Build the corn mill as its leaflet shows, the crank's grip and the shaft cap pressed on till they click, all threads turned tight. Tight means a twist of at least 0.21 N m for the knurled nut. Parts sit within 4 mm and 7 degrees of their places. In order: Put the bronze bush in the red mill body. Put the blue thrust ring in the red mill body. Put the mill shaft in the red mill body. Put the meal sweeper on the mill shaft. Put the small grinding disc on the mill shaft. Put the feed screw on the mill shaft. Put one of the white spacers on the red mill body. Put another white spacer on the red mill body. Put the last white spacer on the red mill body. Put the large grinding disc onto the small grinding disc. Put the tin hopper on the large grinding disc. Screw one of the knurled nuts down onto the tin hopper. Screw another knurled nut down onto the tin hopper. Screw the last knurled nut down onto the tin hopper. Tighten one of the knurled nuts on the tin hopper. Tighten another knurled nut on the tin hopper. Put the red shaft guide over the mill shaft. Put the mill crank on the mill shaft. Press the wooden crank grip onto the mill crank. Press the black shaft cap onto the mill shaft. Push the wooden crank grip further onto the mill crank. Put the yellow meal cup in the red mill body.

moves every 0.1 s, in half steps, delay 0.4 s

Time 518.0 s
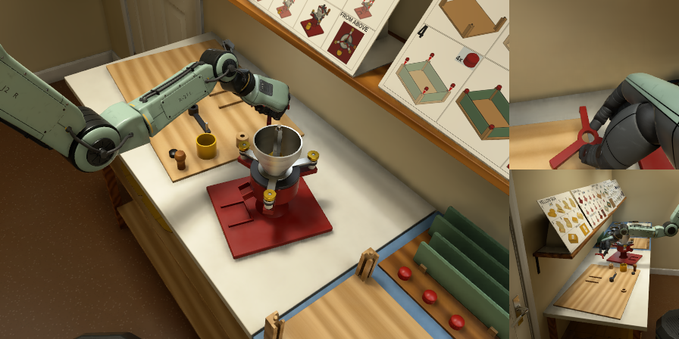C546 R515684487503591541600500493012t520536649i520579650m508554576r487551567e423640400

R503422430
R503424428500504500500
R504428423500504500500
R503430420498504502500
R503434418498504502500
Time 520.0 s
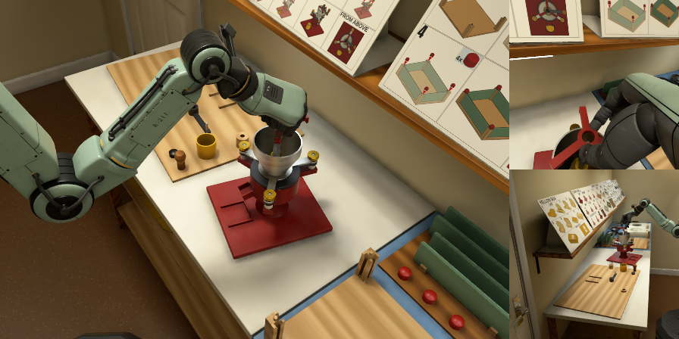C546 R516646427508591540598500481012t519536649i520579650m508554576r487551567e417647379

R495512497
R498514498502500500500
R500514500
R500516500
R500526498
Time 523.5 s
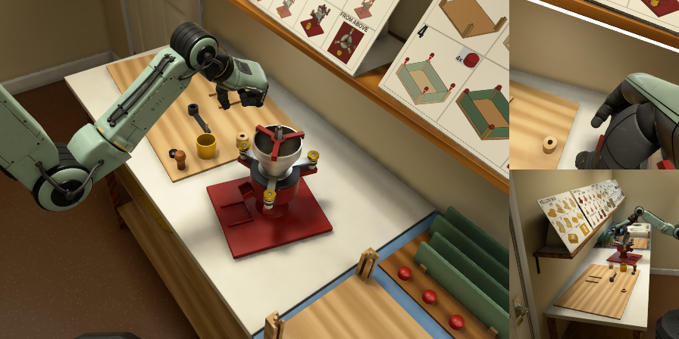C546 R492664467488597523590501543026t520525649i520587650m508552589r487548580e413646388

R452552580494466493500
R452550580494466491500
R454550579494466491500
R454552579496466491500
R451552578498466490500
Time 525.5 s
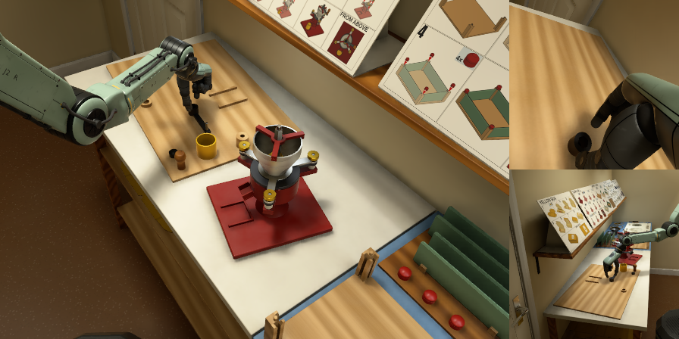C546 R459708522500600500529500596026t520525649i520587650m508552589r487548580e416635416

hold
Rt499503500i500497500
Rt499506500i500494500
Rt500506500i501494500
Rt500506500i501493500
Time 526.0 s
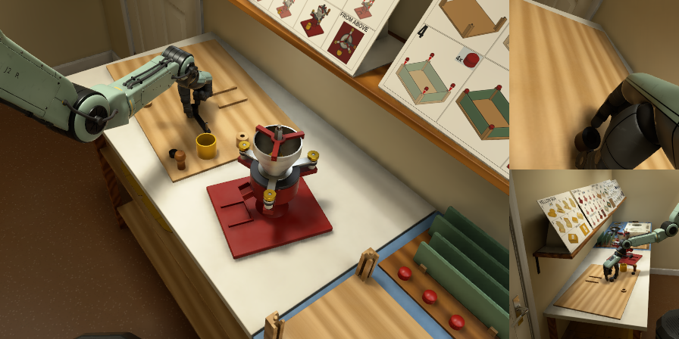C546 R459711522500600500529500596026t520525649i520587650m508552589r487548580e417635417

Rt500506500i501494500
Rt500500499i500494500
Rt501509497i501491497m500500499r500500499
Rt502518495i503482494m500500496r500500496
R502496498t503527492i504477492
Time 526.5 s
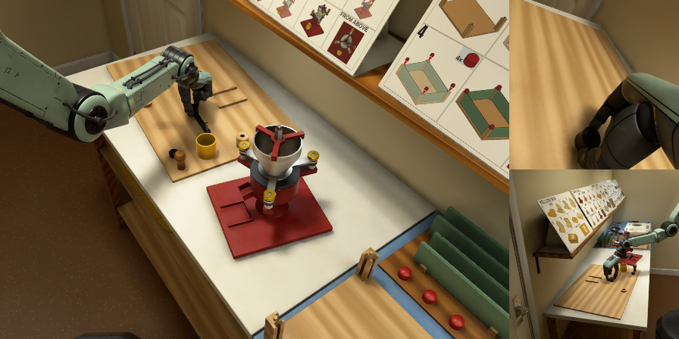C546 R459711522500600500529500596015t519532649i521580651m508552589r487548580e417635417

R505476493m500500496r500500496
R511454483m500500496r500500497
R523434464500502500500i503477492m500500496r500500497
R532422448m500500496r500501497
R536418441500504500500
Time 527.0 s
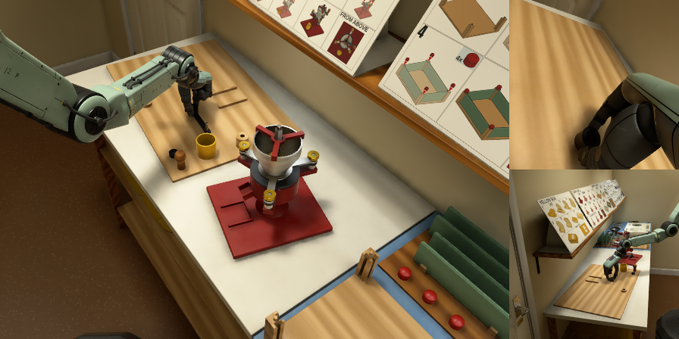C546 R459709521500600500529500596013t520533648i521577650m508553585r487548575e416636416

R538418441m500500496r500501497
R536420441498502500500
R536420441496504501500m500501497r500501497
R536422441
R538420441498502500500
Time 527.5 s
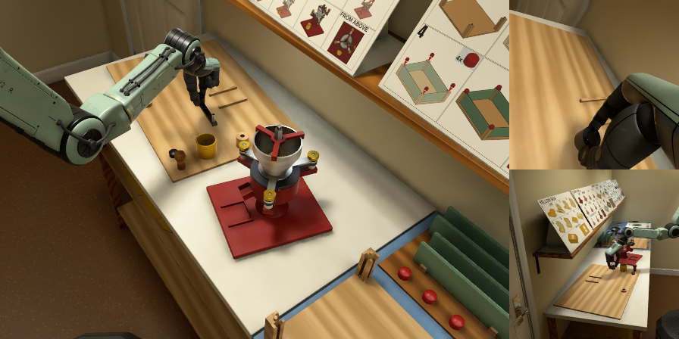C546 R469686506501600501531498595013t520533648i521577650m508553578r487550570e416641405

R540420438498504500500r500501499
R541424436
R543428435498504502500
R545432431498504500500
R546436427498504500500
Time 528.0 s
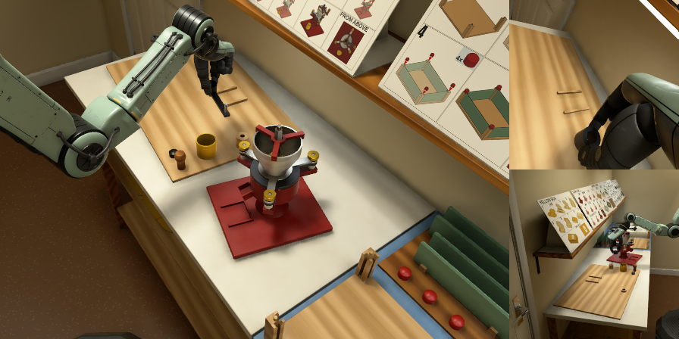C546 R478666491501600501534499594013t520533648i521577650m508554576r487551568e419641400

R549442424498504500500
R551450422498504500500
R552456417498504500500
R555466415496504501500
R555474413498506500500
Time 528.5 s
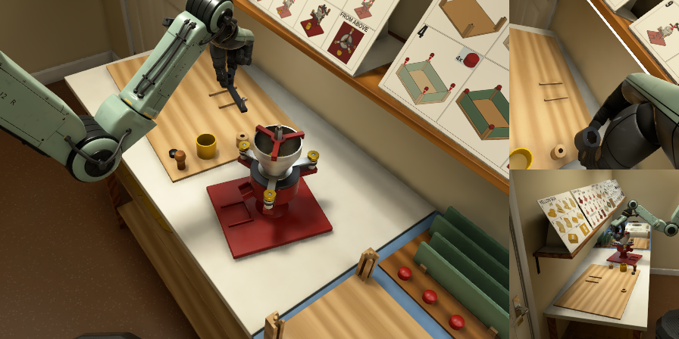C546 R490648471501600501538499593013t520533649i521577650m508554576r487551567e427640397

R556478410498506500500
R556484410498506500500
R555492413
R552500417498504500500
R536514441498504500500
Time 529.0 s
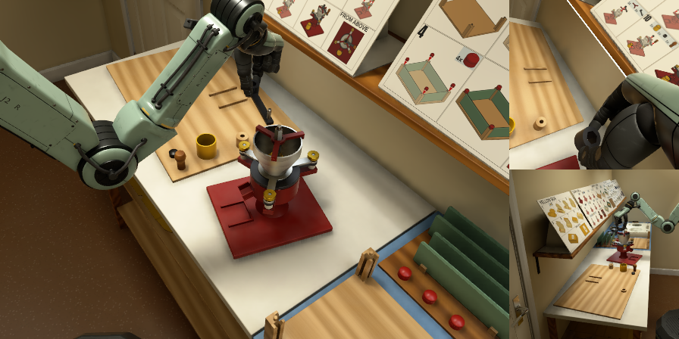C546 R505640447500600501542499591013t520533649i521577650m508554576r487551567e437638389

R520528467
R506522489
hold
hold
R500498500
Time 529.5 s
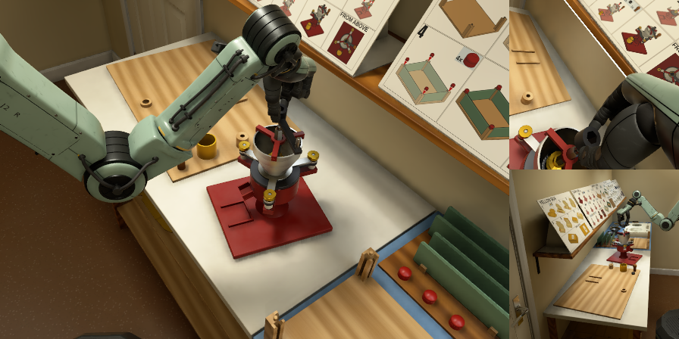C546 R517642429500600501545500589013t520533649i521577650m508554576r487551567e441637382

hold
hold
R500502500498500498500
R498504502497500497500
R497506503497500495500
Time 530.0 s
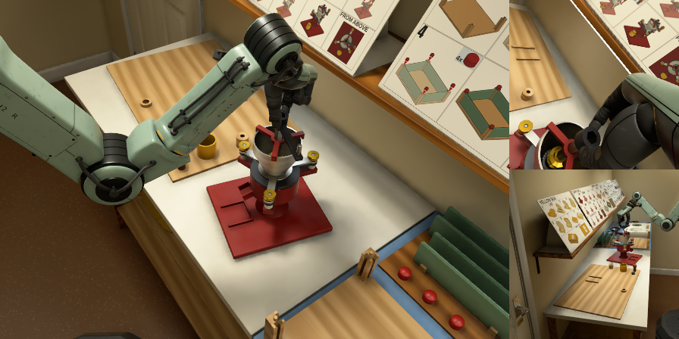C546 R517643428500600500545500589013t520533649i521577650m508554576r487551567e441637381

R498506500497498495500
R498506500497498495500
R498508500497498495500
R498512500
R500514500
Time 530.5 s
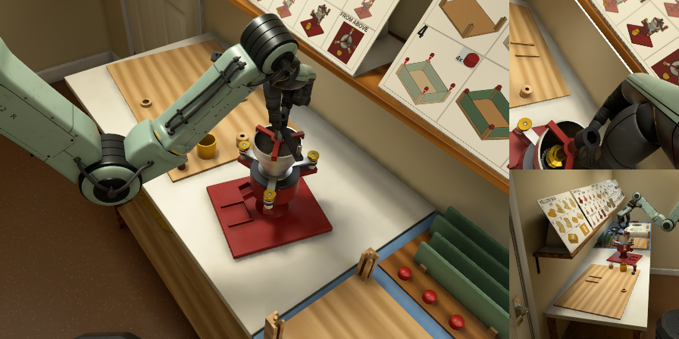C546 R517644429503600498544500590013t520533649i521577650m508554576r487551567e439638382

R500518500
R500522498
R498526498
R498524500
R500514500
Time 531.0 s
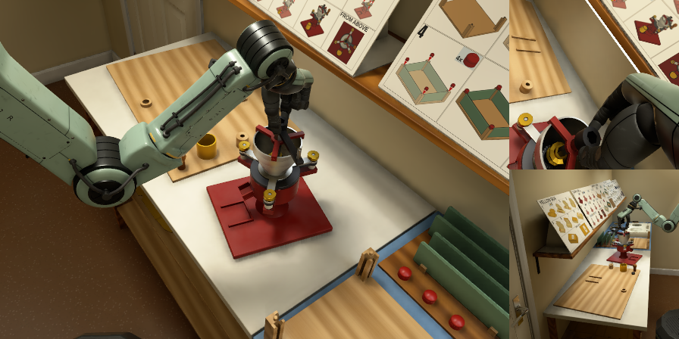C546 R517648429506600497544501590013t520533649i521577650m508554576r487551567e437639381

hold
hold
Rt501512497i502488497
R500500500t500499500i500499500
Ri500501500
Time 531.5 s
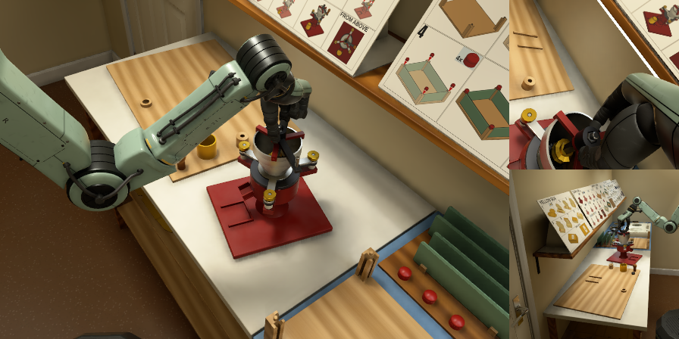C546 R516653429506600497544500590013t520533648i521577650m508554576r487551567e434640381

R500496500
R497476503500502500500t500500499i500501500
R487458507500504500500t500499500
R458458523500512502500t500496500i499505500m500500501r500500501
R427472540500520502500m500499506r500498506
R414504547500522502500m500500507r500497508
R414532549500522502500i500502500m500500507r500498508
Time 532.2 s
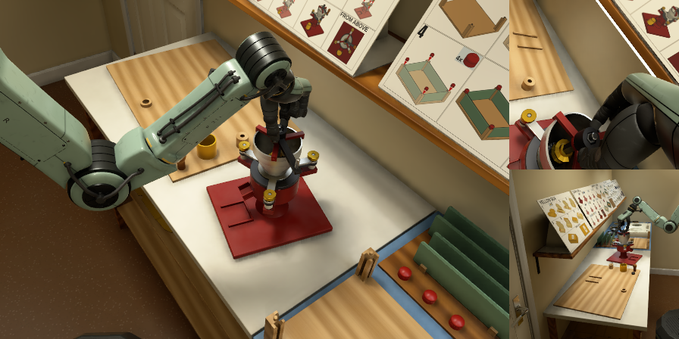C546 R516649429506600497545500589017t520531648i521580650m508554576r487551567e435640382

R422552545503522503500m500500503r500499506
R427562540503520503500m500500503r500500504
R430566537502518502500m500500503
R432570537502518502500r500500501
R432572537502518502500m500500503
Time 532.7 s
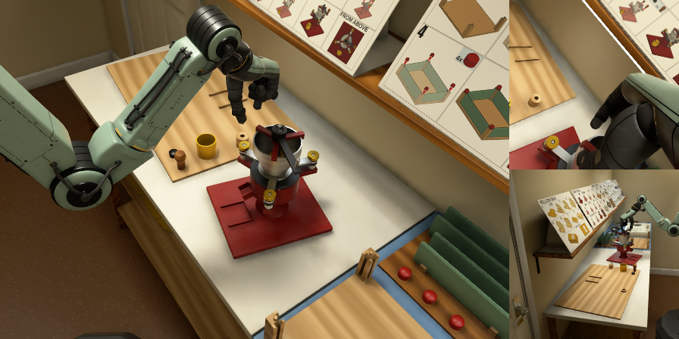C546 R496649440504600497561500579023t520527648i520585650m508553584r487548576e418646383

R434574537502516502500
R436574534502516502500
R436574534502518502500m499500501
R436574534504518499500
R440570533504516499500m500500501
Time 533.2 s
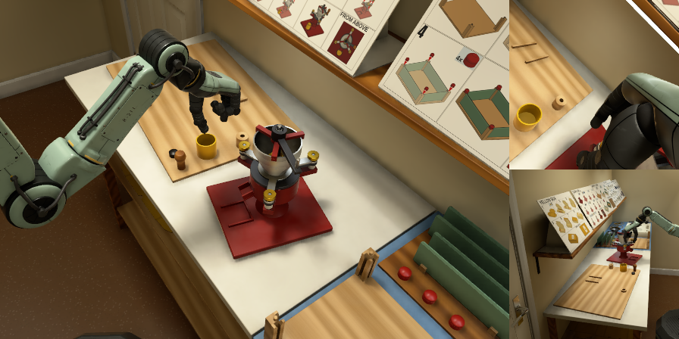C546 R476669451501600498574501567024t520527648i520586650m508553588r487548579e399650375

R452558525502512502500
R467542517502508502500
R483522508
R496506501
hold
